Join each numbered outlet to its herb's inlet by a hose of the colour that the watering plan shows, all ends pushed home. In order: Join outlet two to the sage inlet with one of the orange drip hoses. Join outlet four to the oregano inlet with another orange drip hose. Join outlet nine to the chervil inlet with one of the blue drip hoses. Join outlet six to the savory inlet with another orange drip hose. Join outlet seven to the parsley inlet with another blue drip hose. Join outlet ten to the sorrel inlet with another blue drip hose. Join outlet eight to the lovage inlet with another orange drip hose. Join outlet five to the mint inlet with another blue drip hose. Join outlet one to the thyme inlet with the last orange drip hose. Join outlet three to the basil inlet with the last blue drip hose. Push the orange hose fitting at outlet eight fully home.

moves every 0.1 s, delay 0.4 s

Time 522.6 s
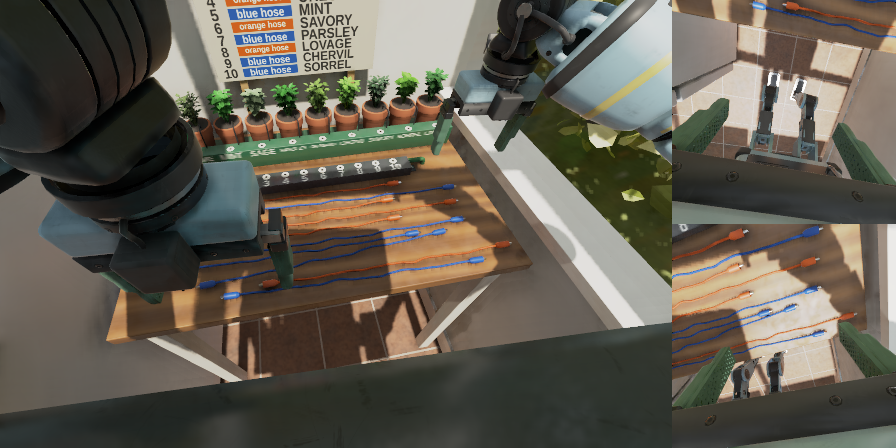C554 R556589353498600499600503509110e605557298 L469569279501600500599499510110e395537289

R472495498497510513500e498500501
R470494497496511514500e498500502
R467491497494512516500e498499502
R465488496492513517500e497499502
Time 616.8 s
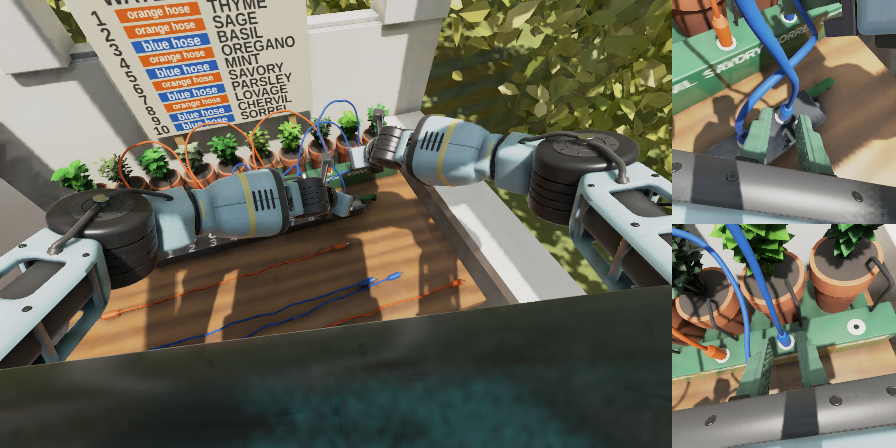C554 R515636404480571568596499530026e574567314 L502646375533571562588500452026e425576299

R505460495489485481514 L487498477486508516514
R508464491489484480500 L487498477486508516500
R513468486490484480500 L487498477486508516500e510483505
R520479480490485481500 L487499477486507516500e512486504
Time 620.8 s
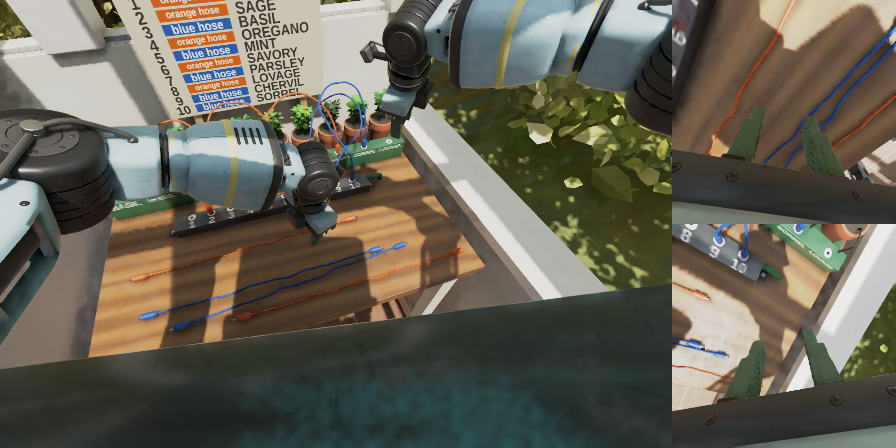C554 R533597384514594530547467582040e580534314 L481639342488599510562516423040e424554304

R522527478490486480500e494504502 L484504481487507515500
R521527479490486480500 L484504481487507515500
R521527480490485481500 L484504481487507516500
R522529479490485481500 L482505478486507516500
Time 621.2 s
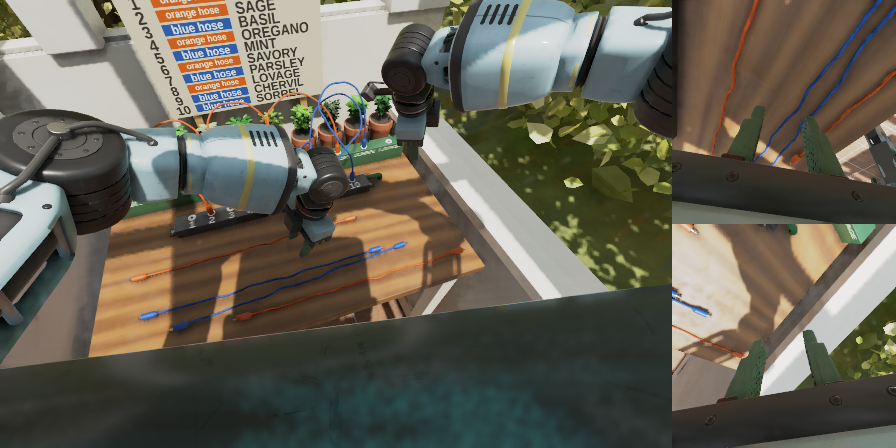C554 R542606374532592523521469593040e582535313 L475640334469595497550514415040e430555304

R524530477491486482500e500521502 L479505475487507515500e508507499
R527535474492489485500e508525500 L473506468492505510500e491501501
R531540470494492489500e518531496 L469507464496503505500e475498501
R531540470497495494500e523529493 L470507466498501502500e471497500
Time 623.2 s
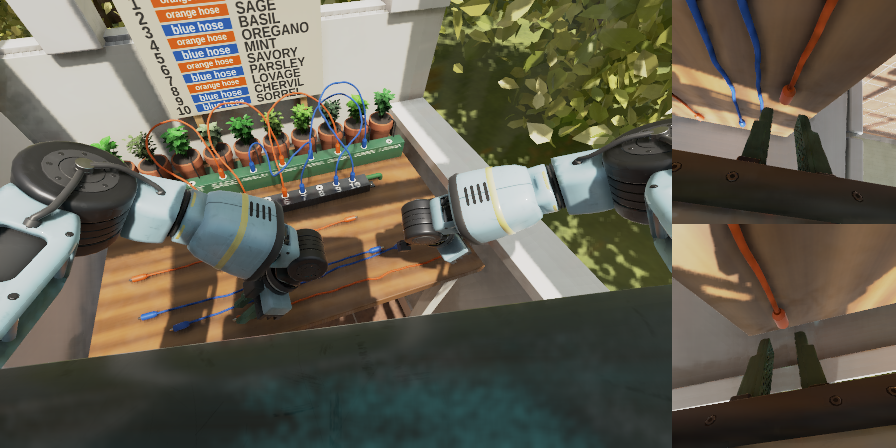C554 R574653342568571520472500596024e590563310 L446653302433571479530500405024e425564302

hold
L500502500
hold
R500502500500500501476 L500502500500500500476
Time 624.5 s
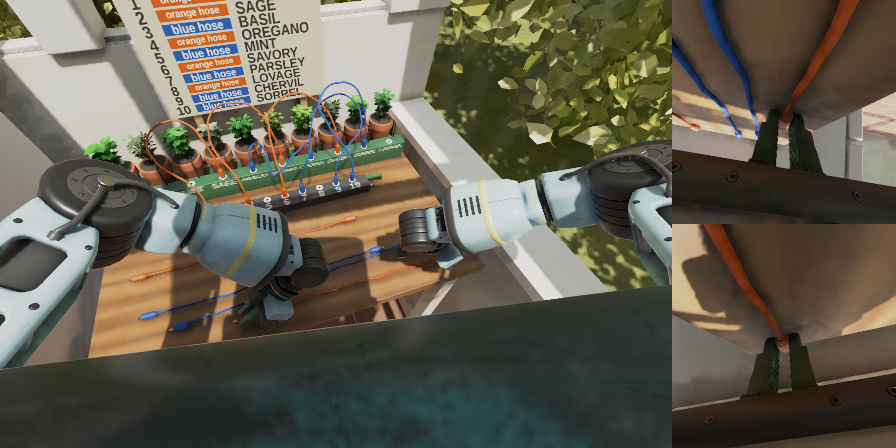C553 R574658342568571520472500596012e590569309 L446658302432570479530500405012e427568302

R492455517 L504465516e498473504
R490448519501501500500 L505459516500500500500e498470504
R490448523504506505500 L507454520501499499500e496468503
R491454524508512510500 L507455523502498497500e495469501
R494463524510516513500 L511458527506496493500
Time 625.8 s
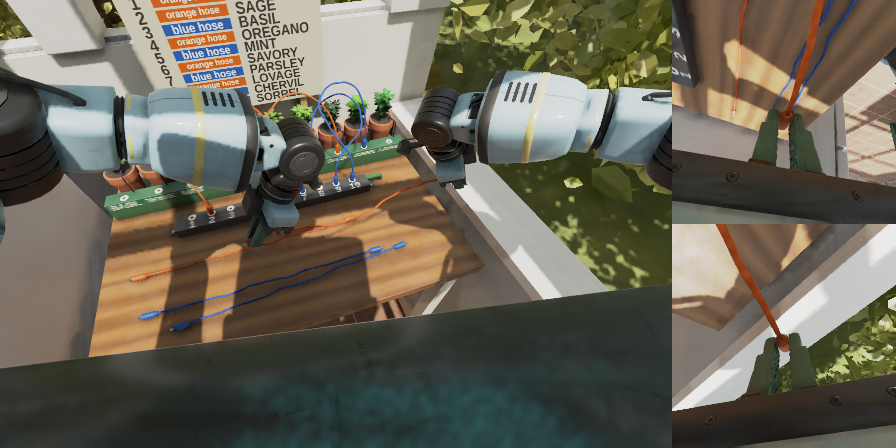C554 R567619365549586515516474595012e596550309 L458620329457589485544506410012e419543303

R497483527509522512500e490494505 L522483539507487484500
R497483527509522512500 L521482539508487485500
R497484527510521511500 L521483538510487485500
R497487528511521510500 L522485537511487486500
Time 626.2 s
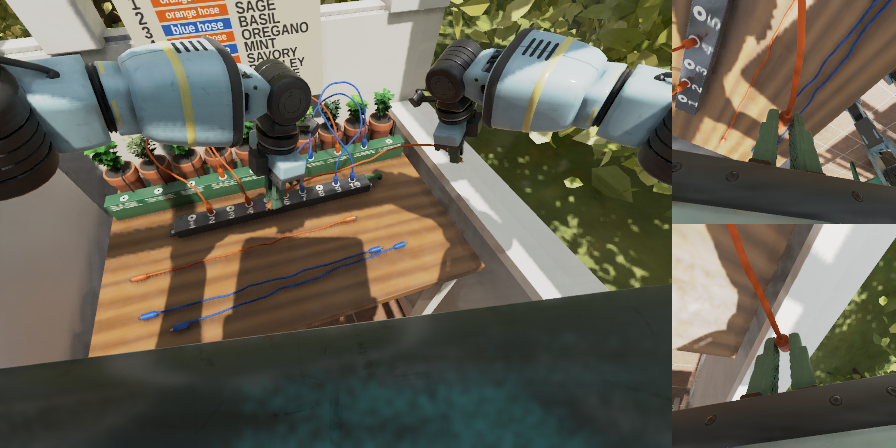C554 R566611377536593512550470581012e594549310 L467612345484598490561502420012e418541303

R497490528512521510500 L522489536512487486500e509501501
R496494529513521510500 L523496536513487487500e508503501
R496497529514520509500 L523504535514487488500e508508501
R495505528514520509500 L524517530514487488500
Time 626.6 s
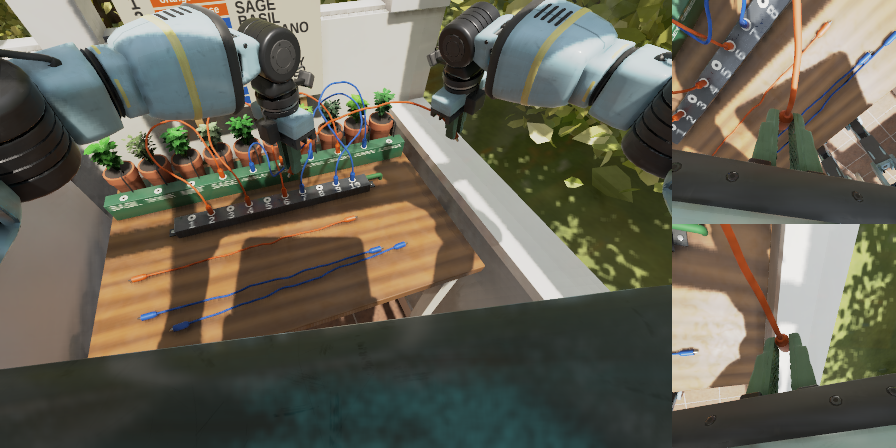C554 R565604389524596516578471555012e589547312 L477604362508600501575495434012e421542303

R496505526513519509500 L522520526513488489500
R497505516508511506500 L514517514508493493500
L506507505504497497500
R500499500501500500500
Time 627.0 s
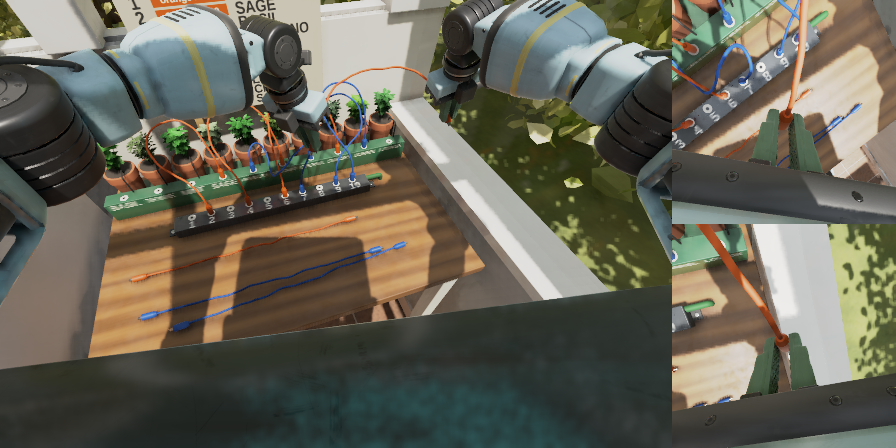C554 R563602401518594528594475522012e583548314 L487603377524595522585490448012e426544304

hold
hold
hold
L500501500
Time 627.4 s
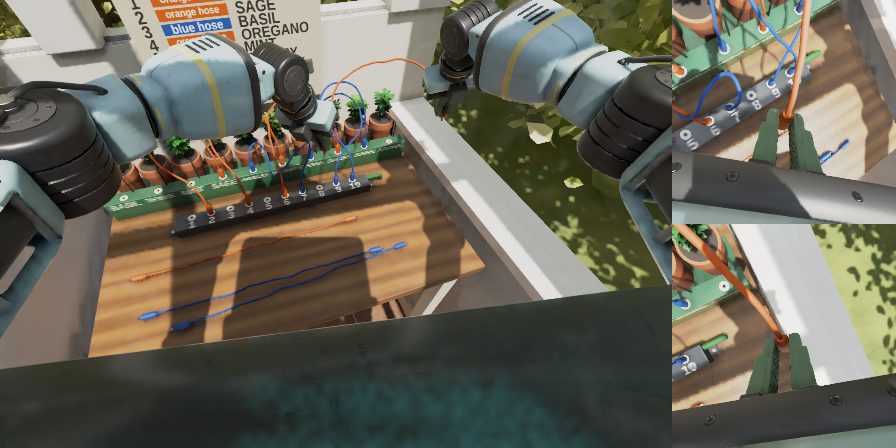C554 R563603407516592536598481507012e580550315 L492608382530589534589487455012e427549304

R500500501 L499501500
L500501500
R499501500
hold
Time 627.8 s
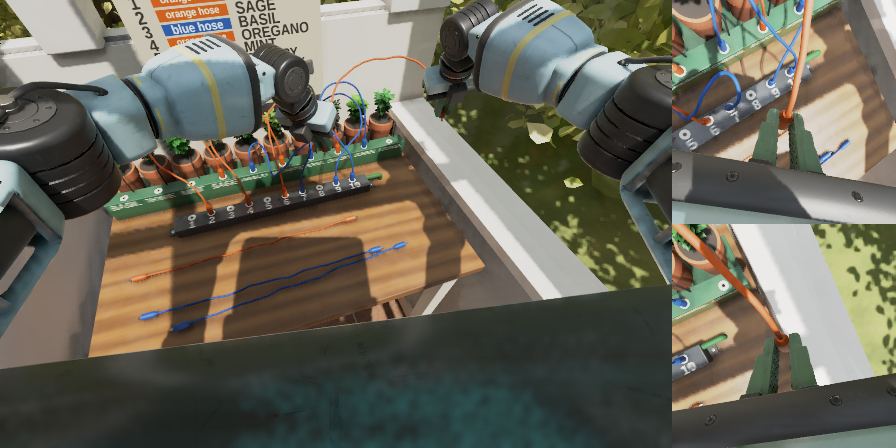C554 R563603407516592535598480507012e580550315 L492608382530589534588487455012e427549304

hold
L500500500 B500499501
B501495507
B502487517
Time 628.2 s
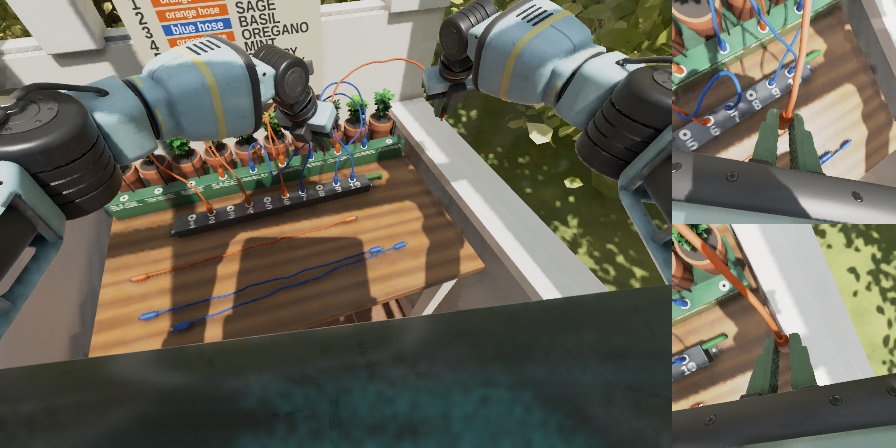C554 R562603407516592535598480507012e580550315 L492609382530589534588487455012e427549304

B503479528
B503473536
B504471539
B504471539
B503475535
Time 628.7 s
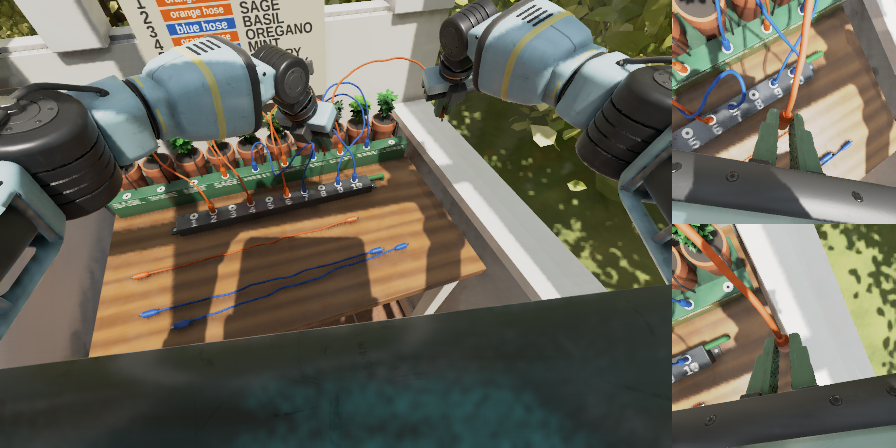C553 R563603407516592536598480507012e580550315 L492609382530589534588487455012e428549304

B502481527
B501488516
hold
hold
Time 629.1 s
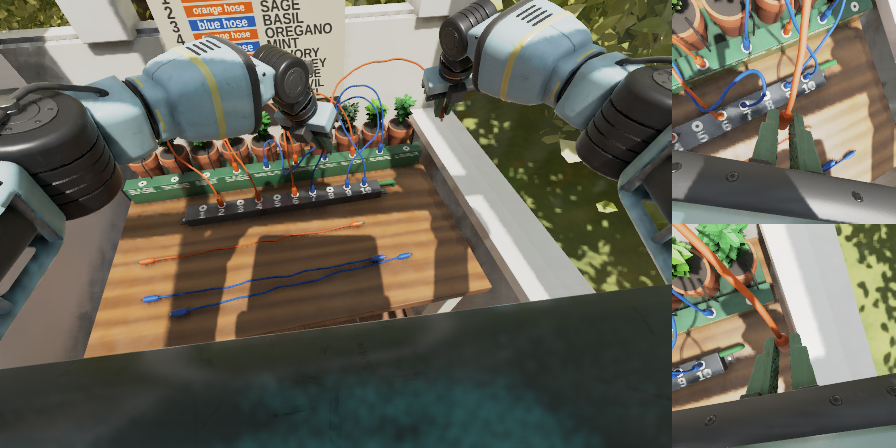C554 R562603407516592535598480507012e579550315 L492609382530589534588487455012e427549304

R499499500
hold
hold
hold
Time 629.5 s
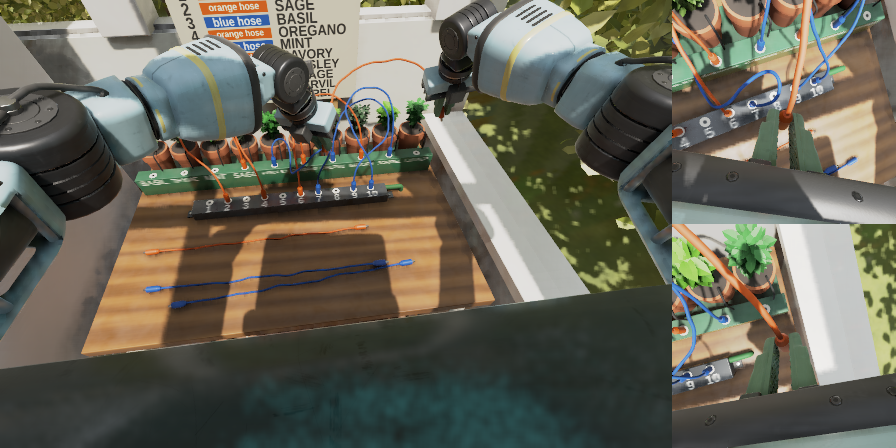C554 R562604407516592535598480507012e579550315 L491609382530589534588487455012e427549304

hold
hold
hold
R497509512506509504500 L507519509505497497500
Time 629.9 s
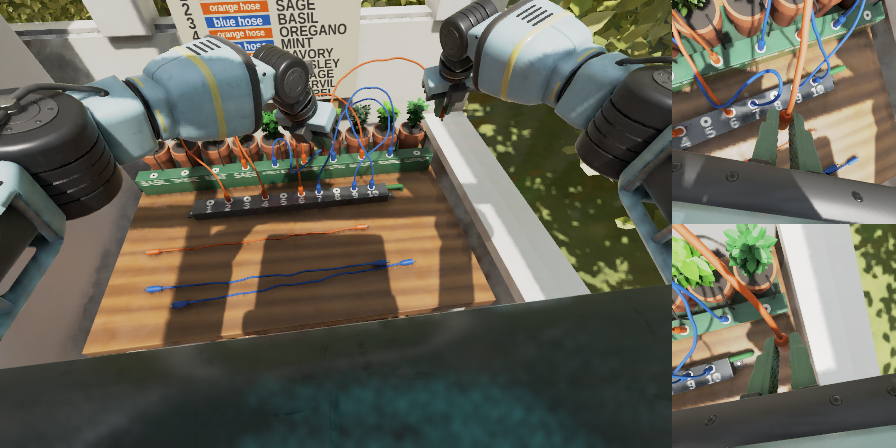C554 R563603407516592535598480507012e580550315 L492609382530589534588487455012e427549304

R495520524512517508500 L514539517511494495500
R493535528517515509500 L513552517516496498500
R494543526521510508500 L509548513519498501500
R495549518522506506500 L506545506517499502500e508522497
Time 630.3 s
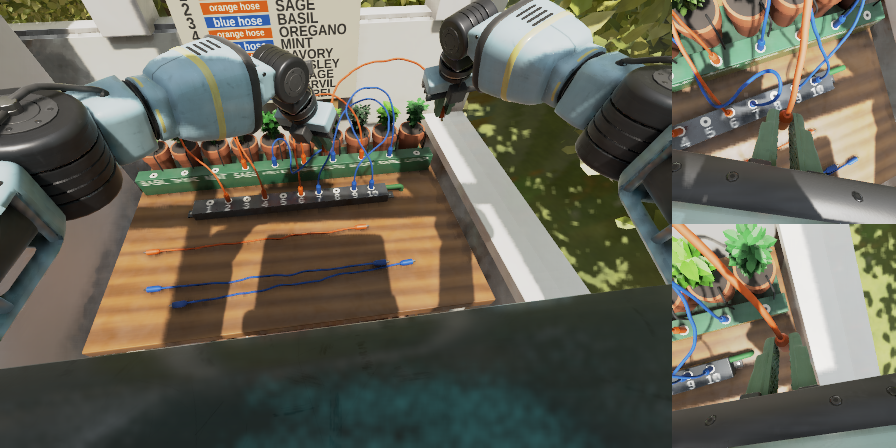C554 R563603408516592536598481505012e580550315 L492609383530589535589487456012e427549304

R496550511520502504500 L504541502514500501500e509521496
R496543506514499502500 L501533501509500501500e509520495
R496533503508499501500 L500526500505500501500e509517495
R498519501 L498515500e505510497
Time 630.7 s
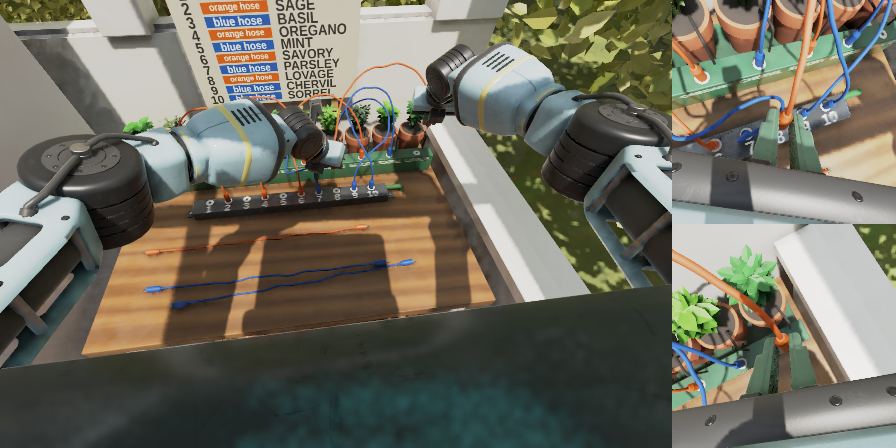C554 R560619418515582556598494482012e575559315 L497630389530578555591494458012e432561303

hold
L500501500
hold
L500501500
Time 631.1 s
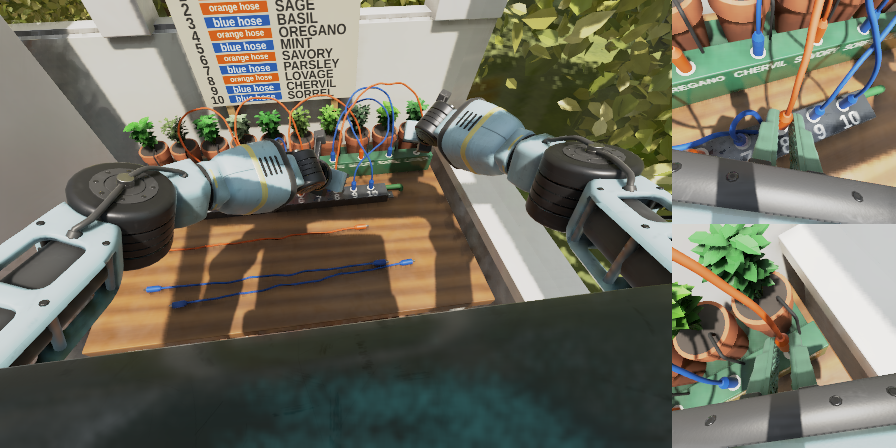C554 R559636421513571569598500481012e574571313 L498643389530571564590500457012e435569302

hold
hold
hold
hold
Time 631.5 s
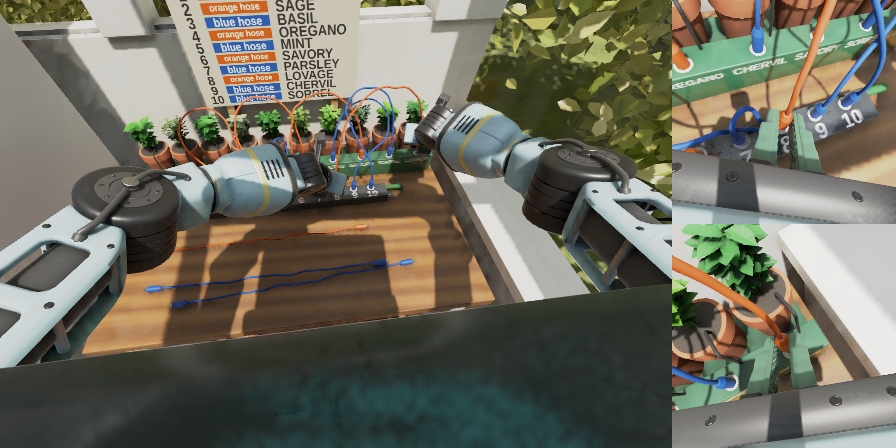C554 R559636421513571569598500481012e573572313 L498643389530571564591500458012e436570301

hold
hold
hold
R500501500 L500502500
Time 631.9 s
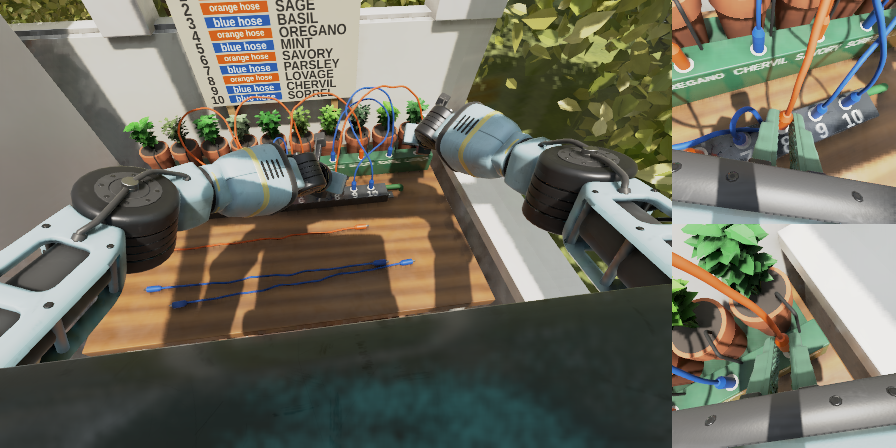C554 R559636421513571569598500481012e573572313 L498643389530571564591500458012e436570301

R501503500 L501504500500500499500
R501505500500500499500 L502505500
R501504500 L502506500
R500504500 L501506500
R500505499 L501507500
R500506500 L500507500
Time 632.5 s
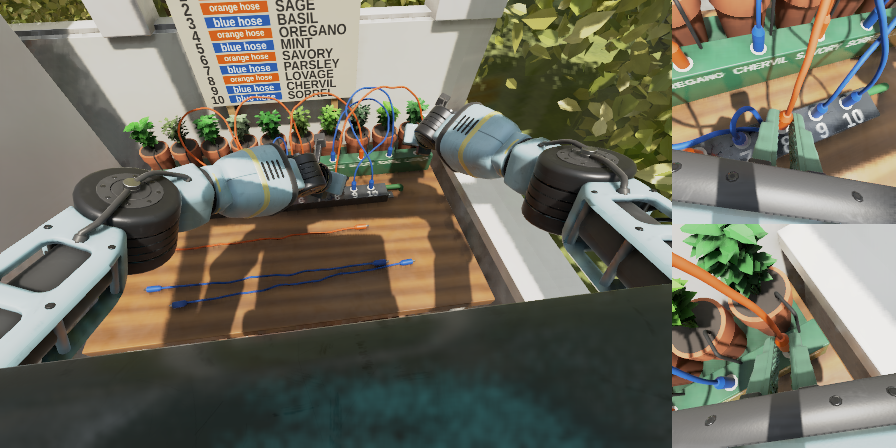C554 R559637421513571569598500481012e572573313 L498644389530571564591500458012e436571301

R501506500 L501507500
R500506500 L501507499
R500506500 L501507499
R500507500 L501508499
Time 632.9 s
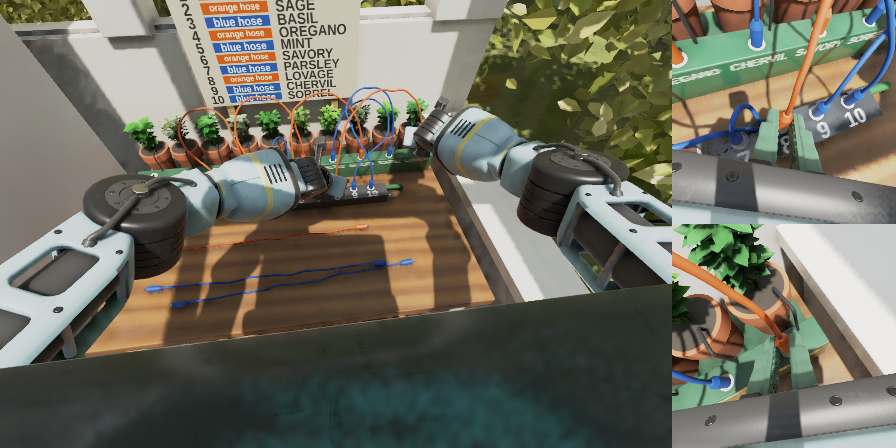C554 R559639421514571569598499481012e571574313 L498646389530571564591500458012e438573301

R500508500 L501510499
R500509500 L500511498
R500510500 L500511498
R500511500 L500512498
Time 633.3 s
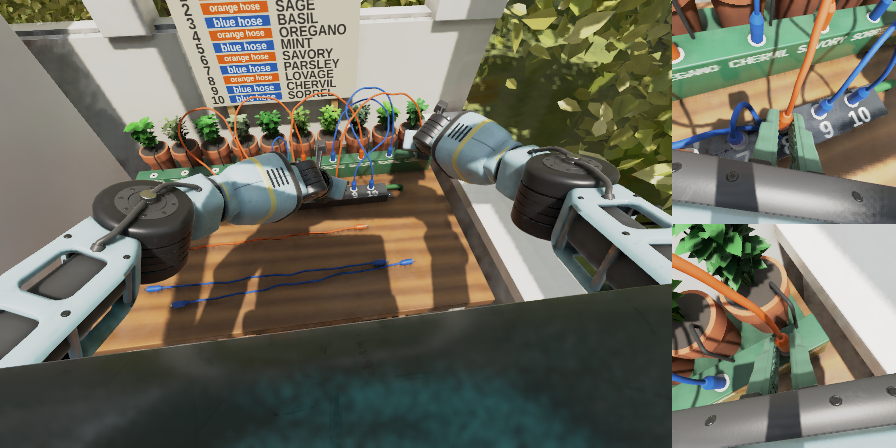C553 R560641421514570570598499481012e570575313 L498648390530570564591500458012e439575300

R500509500 L500512498
hold
R500505500 L499507498
R500503500 L499504498
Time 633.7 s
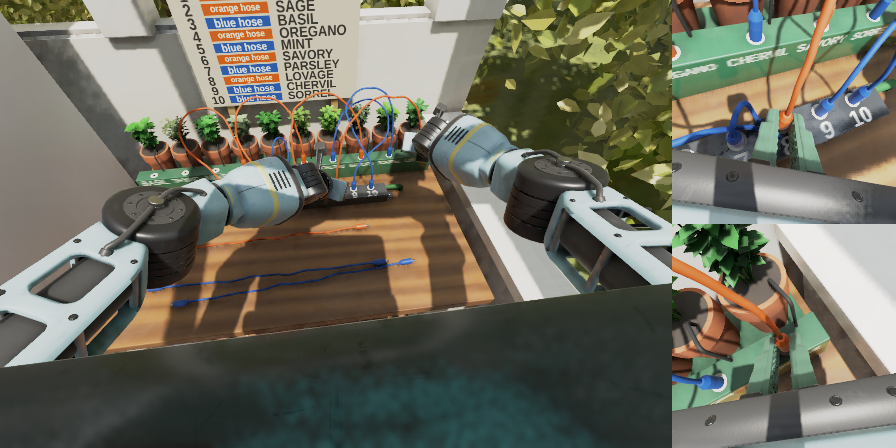C553 R560642422514570570598499481012e567577314 L499649391531569565591500458012e441576300

R500501500 L499502498
R500499500 L500500498
hold
hold
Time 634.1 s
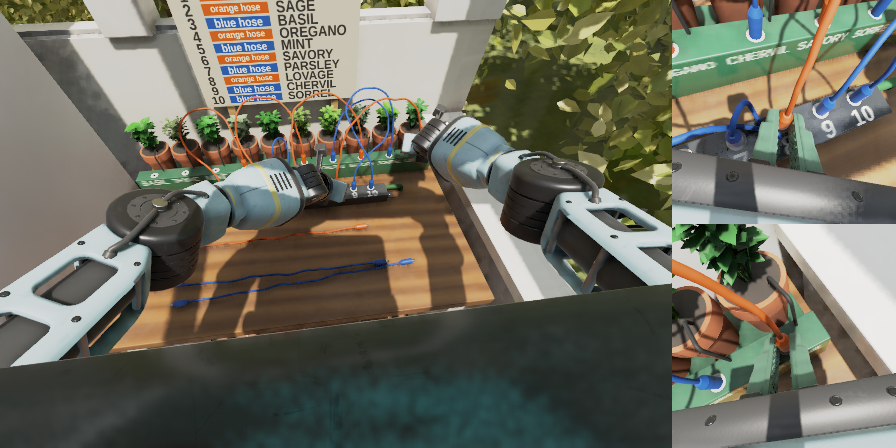C553 R560643422514570570598499481012e567577313 L499650391531569565591500458012e441577300

hold
hold
L500500500500500500500
hold
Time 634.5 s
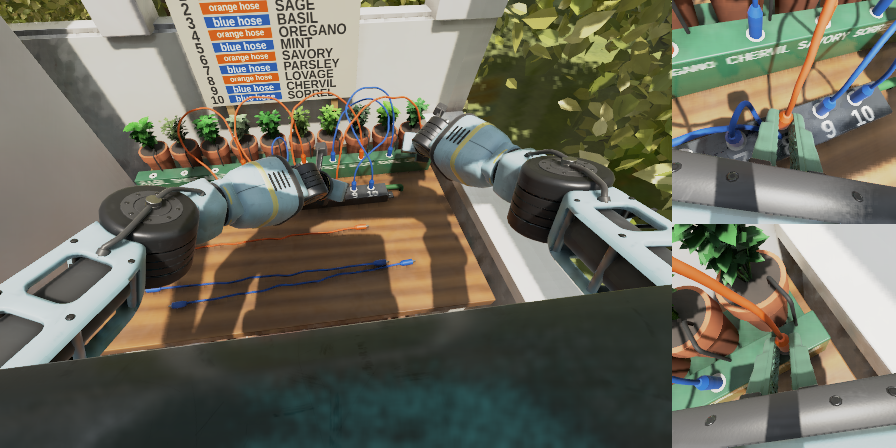C554 R560642421514571569598499481012e569576312 L499649389530570564591500458012e440576299

hold
hold
hold
L500500500500500500500
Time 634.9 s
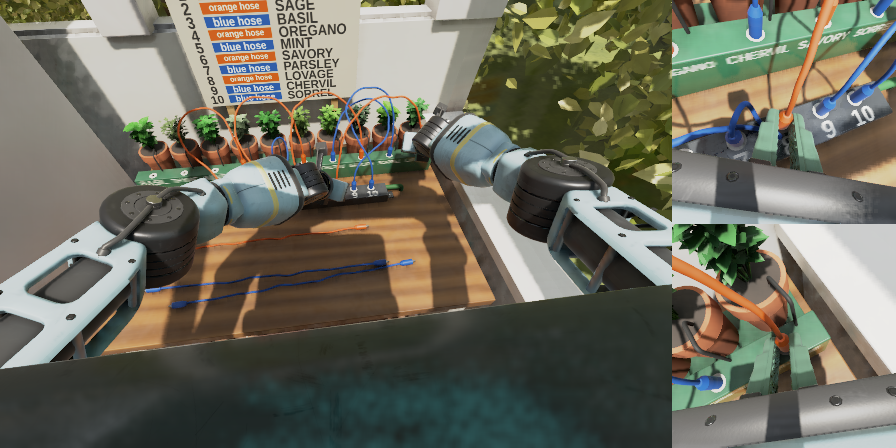C554 R560642421514571569598499481012e568576312 L499650390530571564591500458012e440576299

hold
hold
hold
R500499500501500500514 L500500499501500499514
hold
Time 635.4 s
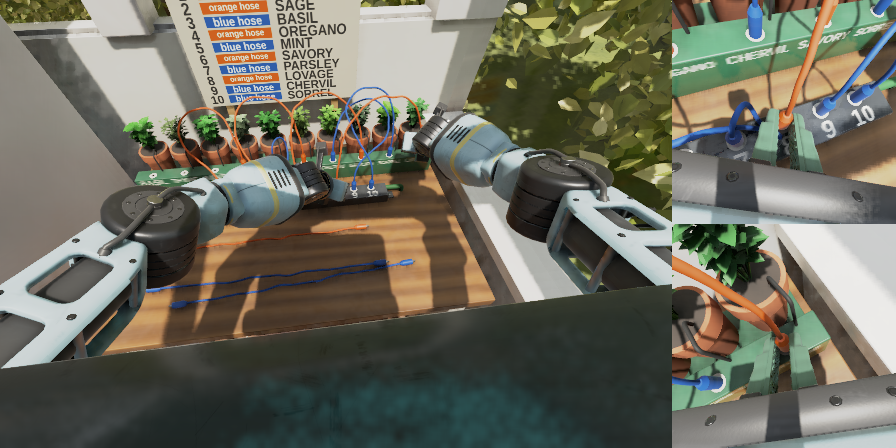C554 R560642421514571569598499481012e568576312 L499650390530571564591500458012e441576299

hold
hold
R499501497 L499502498
R498490492 L496496492499500500500
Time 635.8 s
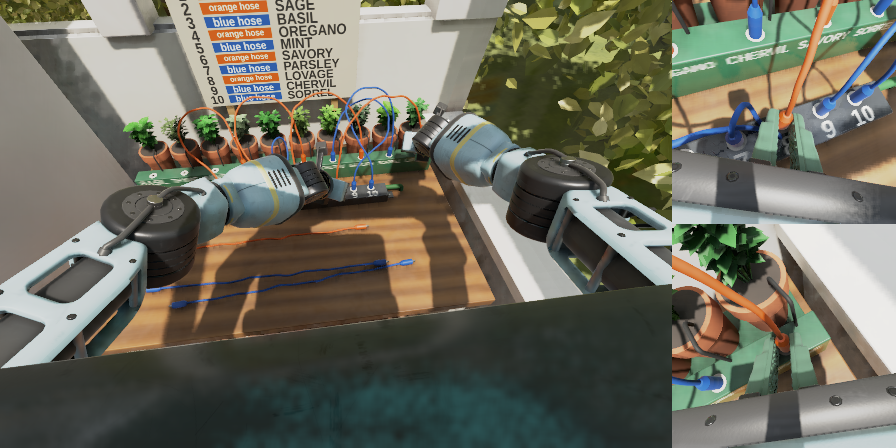C554 R560641421514571570598499481021e568576313 L499649390530571564590500457019e440576299

R498481486 L493490486
R498467483500499499500 L487486479499500501500
R497453483498498498500 L480484471498501502500
R498444488495494495500e525466500 L475486468495503506500e459472502
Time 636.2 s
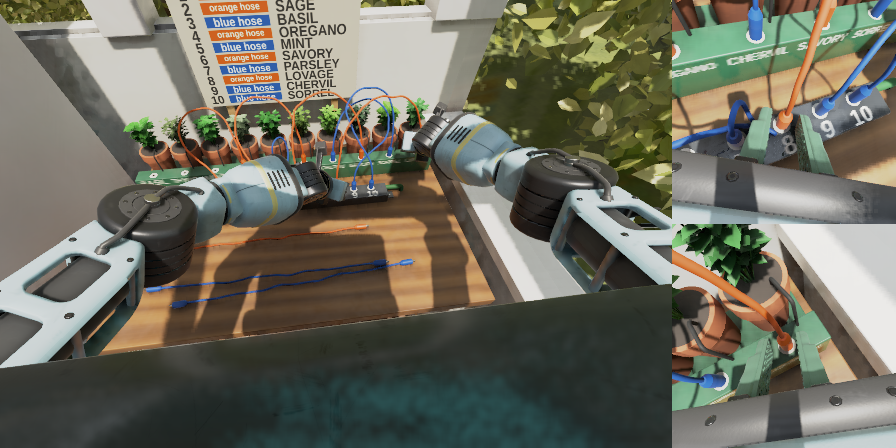C554 R559641420514571569598499481026e570576312 L498649389530570564590500457026e440576299

R498446492490489490500e511463503 L473489468491506511500
R499454494486485487500 L474494470487509514500
R499461495485483485513 L476496472486509515513
R498465493485483485500 L478497474487509515500
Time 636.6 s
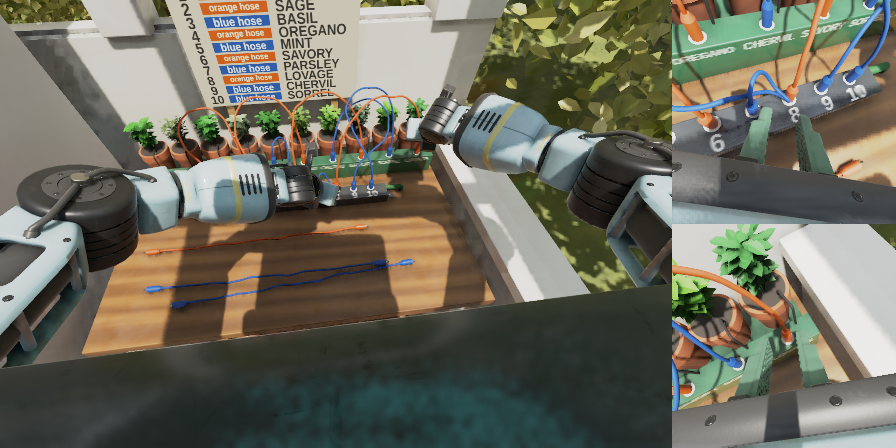C554 R558625414514571569599497483026e585568311 L491643379529573562590501457026e424569301

R497466489485483485500 L477497475487509515500
R496472482485483485500 L477497475487509516500
R495481474486483485500 L477499475487509516500
R494493469486484485500 L476500476486509515500e502488500
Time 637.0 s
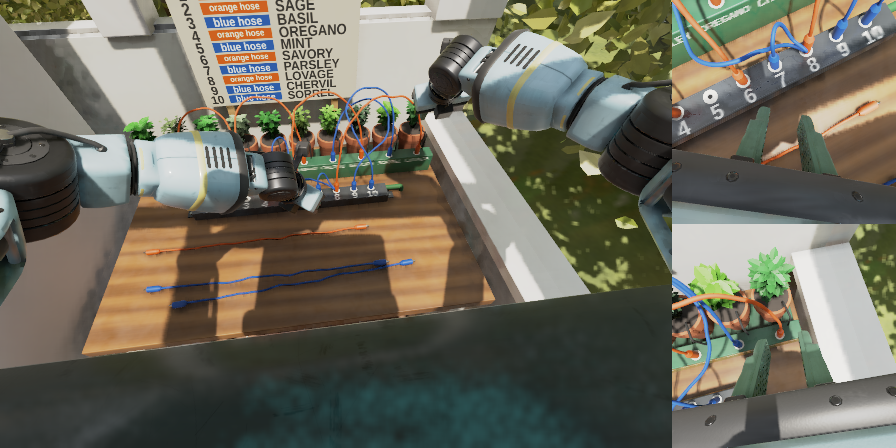C554 R558605411515581557597477508038e587554312 L481640367519586547583511445038e415555302

R494503467486484485500 L476500477486509515500
R493511466485483486500e500494500 L476500478487509515500
R494516467485484485500e498496501 L475503477487509516500
R494516469486484485500 L475503478488509516500
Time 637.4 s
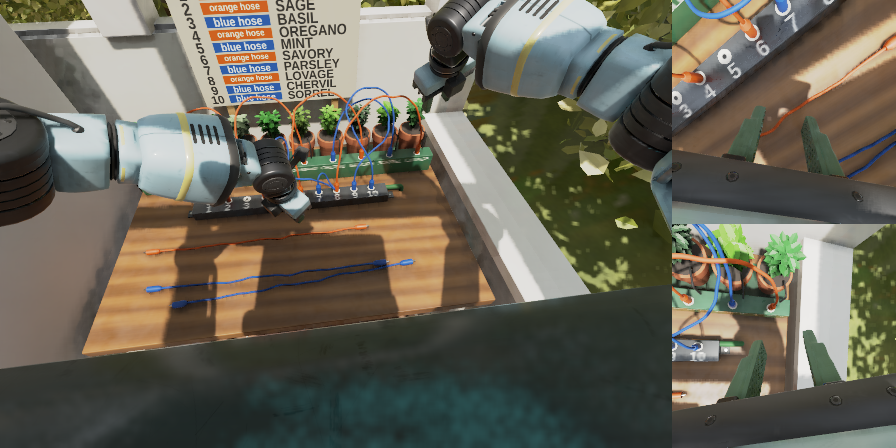C554 R556595402520588543584462538039e585545313 L470639357503596529571518432039e413549302

R494519470486484485500 L475503479488509515500
R494521471485484486500 L475503480487509515500e501508500
R494523471485483486500 L474504480487509515500
R495524472485483485500 L474505479488508515500e501511500
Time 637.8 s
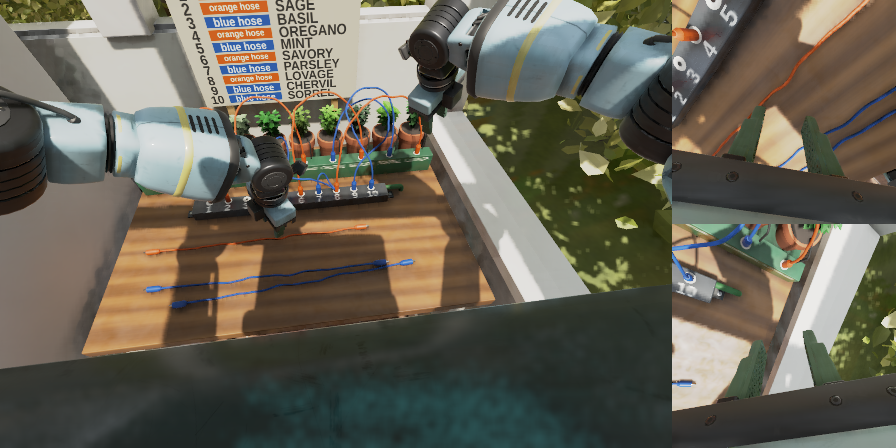C554 R552600388531590529562457566039e585542313 L459639347483598512557520420039e414545302

R495523473486484485500 L475504479488508515500e501513500
R494524474486484485500 L474505479488509515500e502513500
R494525474486484485500 L474504479488509516500e501514500
R495525473486484486500 L472504477488508515500e497514499
